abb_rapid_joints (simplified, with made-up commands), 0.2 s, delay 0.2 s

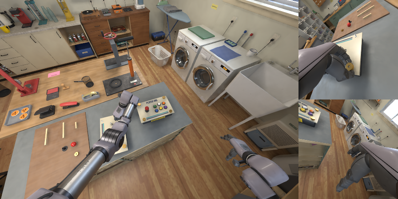R joints -30 65 126 28 -50 44, 398 -420 194, 0 0 -100, 100 0 0, 96, tips 15 -12 123, 26 105 124, 5 106 125, -16 106 122, -40 102 103. L joints 41 -2 37 -20 -111 151, 510 322 72, 1 0 -100, 87 -49 0, 26, tips 15 -25 124, 22 -66 125, 5 -68 125, -11 -40 66, -27 -38 60. Torso joints 775. Base. Head 11 57. Camera 228 14 855, 53 11 -84, 20 -98 0
T_ROB_R: MoveAbsJ [-29.6,64.9,126.4,27.9,-50.3,44.3], v10, fine, tool0;
T_ROB_R: g_MoveTo 96.0;
T_ROB_R: Set_thumb [15.0,-12.1,123.1];
T_ROB_R: Set_index [25.9,105.4,124.4];
T_ROB_R: Set_middle [5.0,106.3,125.3];
T_ROB_R: Set_ring [-16.1,106.2,121.7];
T_ROB_R: Set_little [-39.7,102.0,103.2];
T_ROB_L: MoveAbsJ [41.3,-2.4,37.5,-19.6,-111.2,150.9], v10, fine, tool0;
T_ROB_L: g_MoveTo 26.4;
T_ROB_L: Set_thumb [15.2,-25.4,124.0];
T_ROB_L: Set_index [22.2,-65.9,124.8];
T_ROB_L: Set_middle [5.0,-67.8,125.0];
T_ROB_L: Set_ring [-11.3,-40.3,65.7];
T_ROB_L: Set_little [-27.1,-37.9,59.6];
Set_torso [774.8];
Set_base [0.0,0.0,0.0];
Set_head [11.4,57.3];

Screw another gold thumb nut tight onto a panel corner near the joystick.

T_ROB_R: MoveAbsJ [-29.6,65.0,126.4,27.9,-50.3,44.4], v10, fine, tool0;
T_ROB_L: MoveAbsJ [30.6,-5.3,53.4,-35.4,-104.5,122.1], v400, fine, tool0;
T_ROB_L: g_MoveTo 21.5;
T_ROB_L: Set_thumb [15.2,-24.9,124.1];
T_ROB_L: Set_index [22.1,-61.4,125.0];
T_ROB_L: Set_middle [5.0,-61.6,125.0];
T_ROB_L: Set_ring [-11.4,-40.4,65.8];
T_ROB_L: Set_little [-27.5,-38.2,58.9];
Set_base [-0.1,0.0,0.0];
Set_head [11.3,57.3];
